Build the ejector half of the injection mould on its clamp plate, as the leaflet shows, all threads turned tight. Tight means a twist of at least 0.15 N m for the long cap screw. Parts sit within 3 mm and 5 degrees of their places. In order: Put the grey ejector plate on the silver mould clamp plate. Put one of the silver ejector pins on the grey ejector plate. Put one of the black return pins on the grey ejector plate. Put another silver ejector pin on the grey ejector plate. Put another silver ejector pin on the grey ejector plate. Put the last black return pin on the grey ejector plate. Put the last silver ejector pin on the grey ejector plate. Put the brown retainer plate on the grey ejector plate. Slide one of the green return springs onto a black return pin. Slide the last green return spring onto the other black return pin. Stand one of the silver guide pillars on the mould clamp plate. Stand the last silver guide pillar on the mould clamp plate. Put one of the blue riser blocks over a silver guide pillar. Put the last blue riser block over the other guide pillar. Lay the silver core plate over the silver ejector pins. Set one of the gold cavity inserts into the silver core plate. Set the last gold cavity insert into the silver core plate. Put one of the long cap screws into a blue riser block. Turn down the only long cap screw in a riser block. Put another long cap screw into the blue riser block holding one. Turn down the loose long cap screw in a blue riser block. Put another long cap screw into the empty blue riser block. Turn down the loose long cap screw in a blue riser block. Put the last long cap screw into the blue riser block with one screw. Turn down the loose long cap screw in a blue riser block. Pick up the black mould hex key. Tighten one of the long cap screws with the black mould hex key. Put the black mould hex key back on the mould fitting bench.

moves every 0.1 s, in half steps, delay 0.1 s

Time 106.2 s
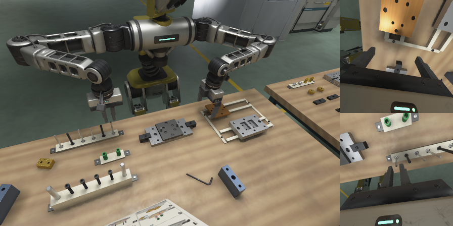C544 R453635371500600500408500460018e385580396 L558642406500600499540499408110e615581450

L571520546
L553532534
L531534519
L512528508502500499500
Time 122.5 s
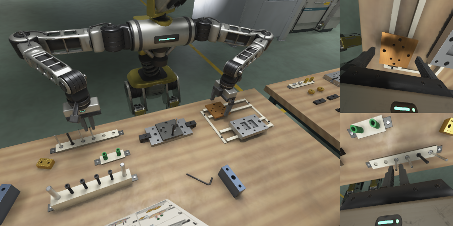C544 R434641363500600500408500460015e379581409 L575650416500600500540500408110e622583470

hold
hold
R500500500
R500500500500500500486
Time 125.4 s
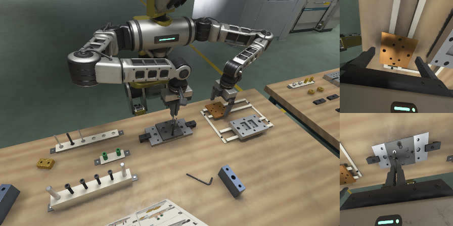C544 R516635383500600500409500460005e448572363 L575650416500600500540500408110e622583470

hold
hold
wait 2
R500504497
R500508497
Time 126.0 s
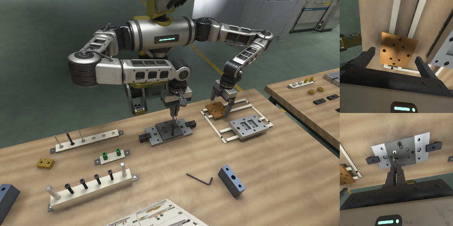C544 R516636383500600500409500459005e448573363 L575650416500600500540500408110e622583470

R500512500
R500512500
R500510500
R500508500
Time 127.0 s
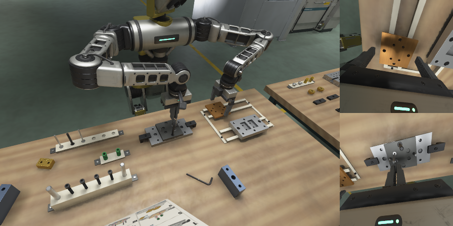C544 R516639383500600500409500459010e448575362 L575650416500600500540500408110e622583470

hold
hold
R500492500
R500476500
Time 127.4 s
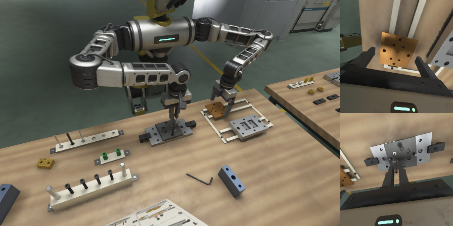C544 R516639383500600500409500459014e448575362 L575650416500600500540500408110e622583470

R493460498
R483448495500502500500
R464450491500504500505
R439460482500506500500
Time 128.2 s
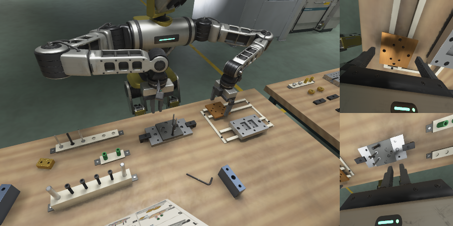C544 R495626377500600500406500465019e427570366 L575650416500600500540500408110e622583470

R384500468500510500500
R384502468500510500500
R384502468501510502500
R384502468500510503500
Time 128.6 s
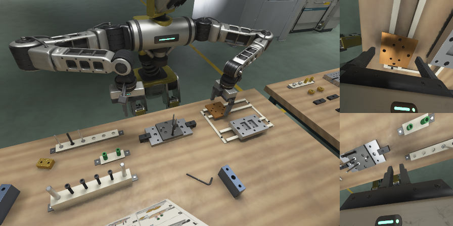C544 R470626371501600500404501472019e401574379 L575650416500600500540500408110e622583470

R384502468500510503500
R384502468500510503500
R387502469500510500500
R391506470500510500500
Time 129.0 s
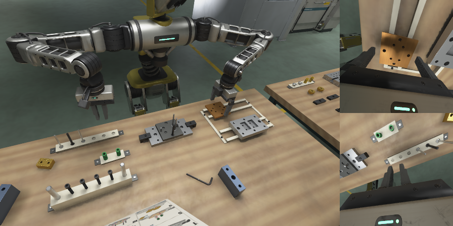C544 R445626365500600500402500479019e384579398 L575650416500600500540500408110e622583470

R406516473498508501500
R428530479500506503500e484512544
R453536487e492512525
R477532493
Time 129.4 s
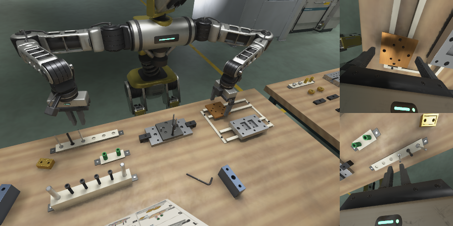C544 R426632360500600500401500485019e377583412 L575650416500600500540500408110e622583470

R493522498
R500510500
hold
R500500500
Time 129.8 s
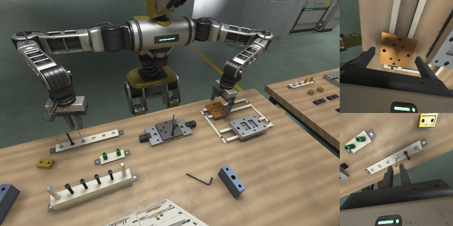C544 R425635360500600500401500485019e377583413 L575650416500600500540500408110e622583470

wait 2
R500510500500502500500
R500522500
R500530500
R500532500
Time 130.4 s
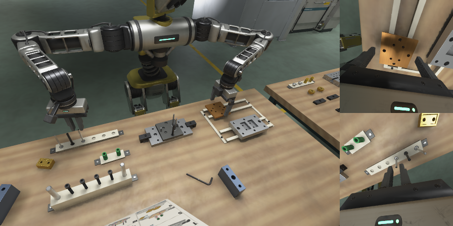C544 R425638360500600500401500486019e377583413 L575650416500600500540500408110e622583470

R500528500
R500520500
hold
R500504500
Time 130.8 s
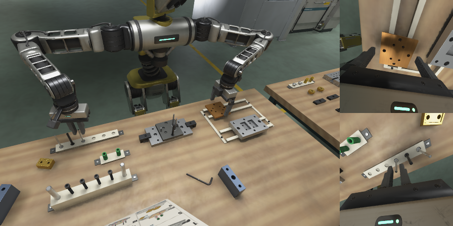C544 R425643360500600500401500486019e377583413 L575650416500600500540500408110e622583470

hold
R500500500500500500482
hold
hold
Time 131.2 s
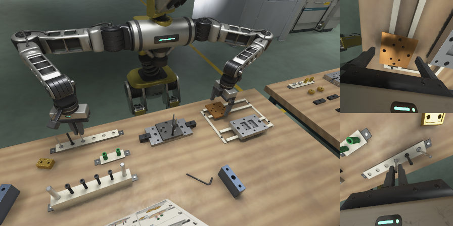C544 R425643360500600500401500485005e377583413 L575650416500600500540500408110e622583470

hold
R501492502
R504478502
R517464502
R535456505
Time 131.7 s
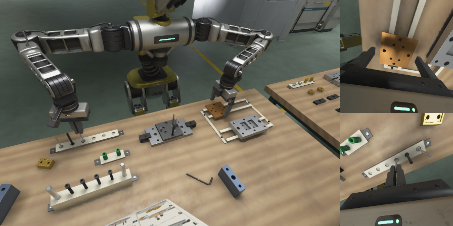C544 R426640360500600500401500486005e377583412 L575650416500600500540500408110e622583470

R562460509
R588472513
R605482518
R612490520
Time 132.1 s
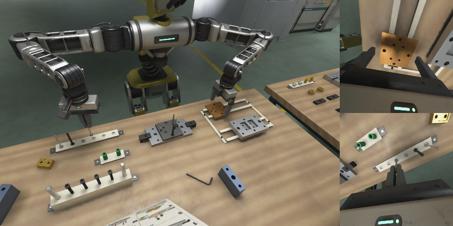C544 R441633362499600500401499486005e383580400 L575650416500600500540500408110e622583470

R615492520e560478415
R616492519e571472413
R616490519
R615492520
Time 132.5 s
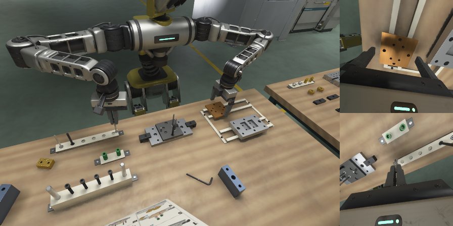C544 R465631366499600500401499485005e398575381 L575650416500600500540500408110e622583470

R613492519
R613492519
R612494520e607478451
R608498518
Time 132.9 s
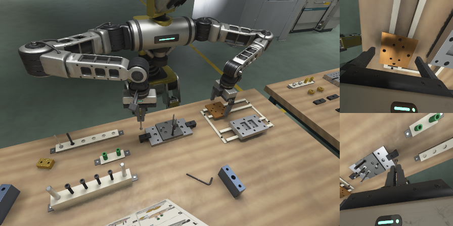C544 R486629369499600500401499486005e415573370 L575650416500600500540500408110e622583470

R591508513
R570524513
R545530507
R521530504
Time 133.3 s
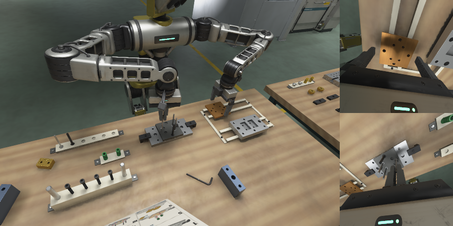C544 R507632373499600500401499485005e437572363 L575650416500600500540500408110e622583470

R506520501
R500510500
hold
hold
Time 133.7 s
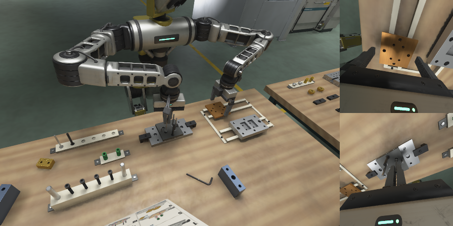C544 R509636373500600500401500486005e438573363 L575650416500600500540500408110e622583470

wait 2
R500504500
R500508500
R500512500
R500512500
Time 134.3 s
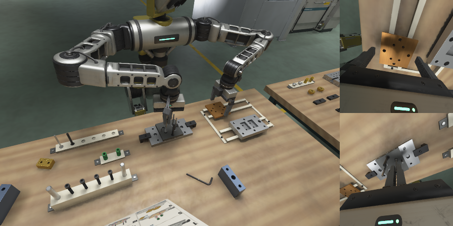C544 R509637373500600500401500485005e438574363 L575650416500600500540500408110e622583470

R500510500
R500508500
hold
R500502500
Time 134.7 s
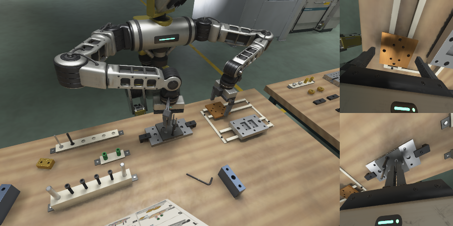C544 R509639373500600500401500485005e438575363 L575650416500600500540500408110e622583470

hold
hold
R500500500500500500510
R500500500500500500508
hold
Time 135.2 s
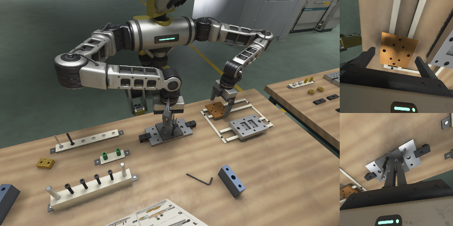C544 R509639373500600500401500485013e438575363 L575650416500600500540500408110e622583470

hold
R500492500
R500476500
R494458499
R485448497
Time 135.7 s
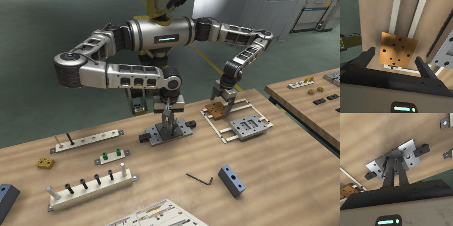C544 R509636373500600500401500485013e437573363 L575650416500600500540500408110e622583470

R462450492500500500507
R437462487
R411480482e411492527
R394492478
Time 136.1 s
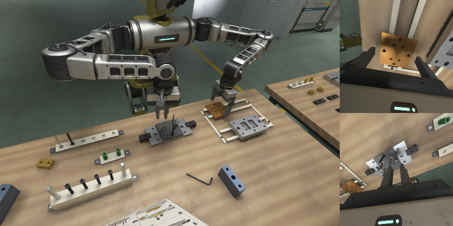C544 R499626371500600500401500485020e424570367 L575650416500600500540500408110e622583470

R386500477
R383504477
R380504477
R380504477
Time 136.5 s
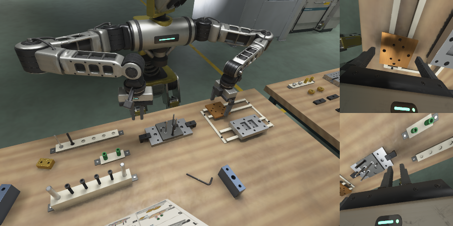C544 R478626367501600500401501485020e406573376 L575650416500600500540500408110e622583470

R380504477
R383504477
R383504477
R383504477
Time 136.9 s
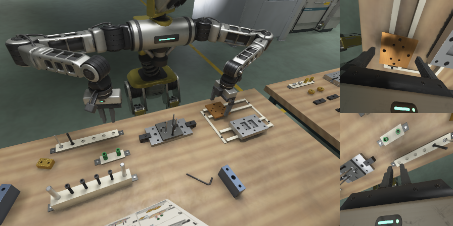C544 R452627362501600500401501485020e387578393 L575650416500600500540500408110e622583470

R383506477
R389508477e470518568
R404518480e479518556
R425530484
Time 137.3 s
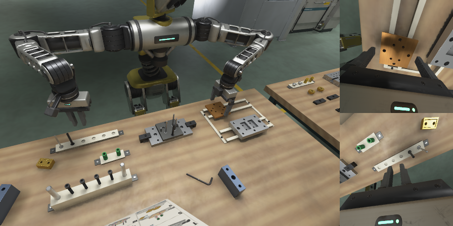C544 R425629357501600500401501486020e377583412 L575650416500600500540500408110e622584470

R453536490
R478534495
R493522498498500501500
hold
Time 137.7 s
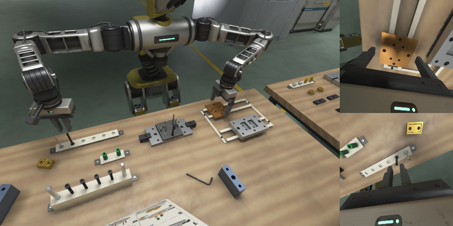C544 R416635355500600500401500485020e376584415 L575650416500600500540500408110e622583470

hold
hold
hold
hold
R500512500
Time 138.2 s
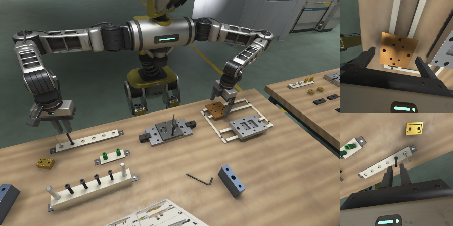C544 R416636355500600500401500485020e376584416 L575650416500600500540500408110e622583470

R501524502
R501530502
R500530500
R500528500
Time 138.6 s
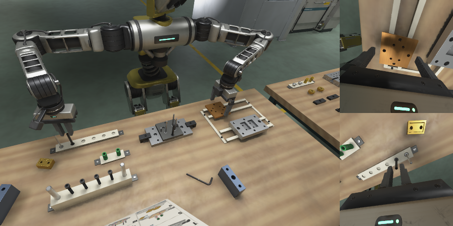C544 R416641356500600500401500485020e376583416 L575650416500600500540500408110e622583470

R500522500
R500512500
R500504500500500500480
hold
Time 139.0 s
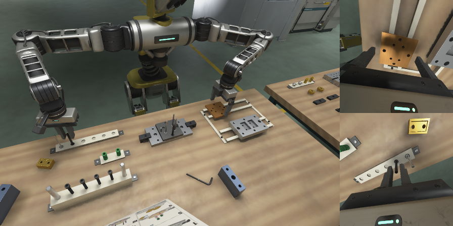C544 R416645356500600500401500485018e376583415 L575650416500600500540500408110e622583470

hold
hold
R500496500
R501484502
R507470502
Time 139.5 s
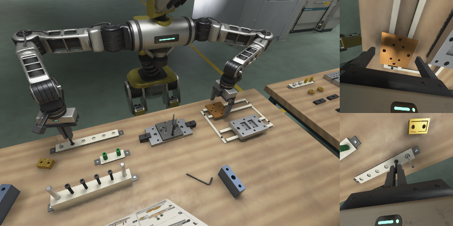C544 R416644356500600500401500485007e376583416 L575650416500600500540500408110e622583470

R525460508500498500500
R548458515500496500500
R574466525500494500500
R593478532502492499500
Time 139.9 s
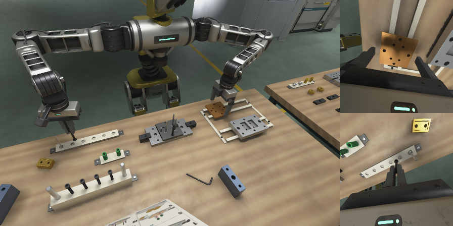C544 R423636358500600499401500484007e377582412 L575650416500600500540500408110e622583470

R606488538502492499500
R610492537502490499500
R611492538500490500500
R611492538500490500500e554480417
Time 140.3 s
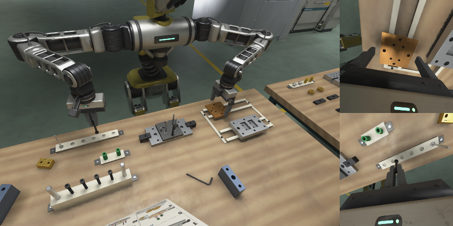C544 R443634364500600500402500478007e382581402 L575650416500600500540500408110e622583470

R611494538502492499500e565472416
R610494537502492499500
R610492537500490500500
R611492538500490497500
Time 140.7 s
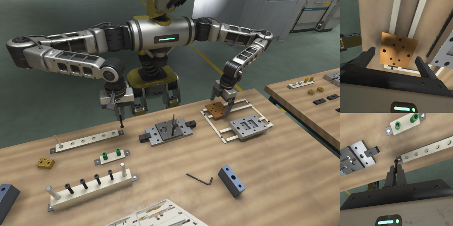C544 R466632372499600500404499472007e396576384 L575650417500600500540500408110e622584470

R611494538500492497500
R610494537500492500500
R606496535500490500500e620484454
R599502533500492497500e610486470
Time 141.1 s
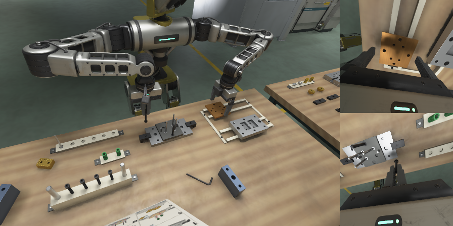C544 R493631381499600500407499464007e426571366 L575650416500600500540500408110e622583470

R578516526500494497500
R556528518499494498500
R530532509
R514526504
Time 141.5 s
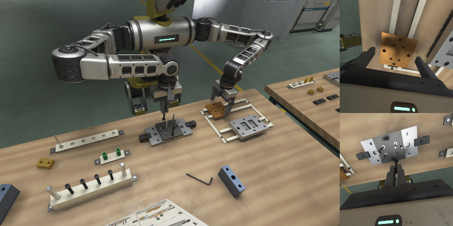C544 R508635386500600500408500460007e441572363 L575650416500600500540500408110e622583470

R503516500
hold
hold
hold
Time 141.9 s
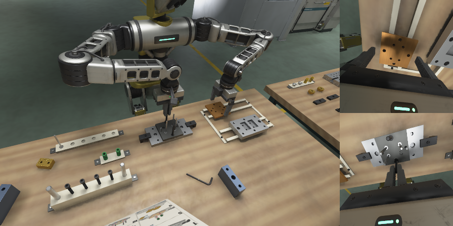C544 R509637386500600499408500460007e441573363 L575650416500600500540500408110e622583470

hold
R500504500
R500508500
R500512500
R500512500
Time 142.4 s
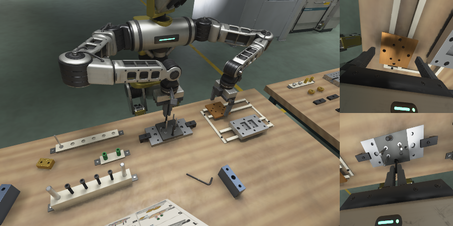C544 R509639386500600499408500460007e441574363 L575650416500600500540500408110e622583470

R500510500
R500508500
hold
hold
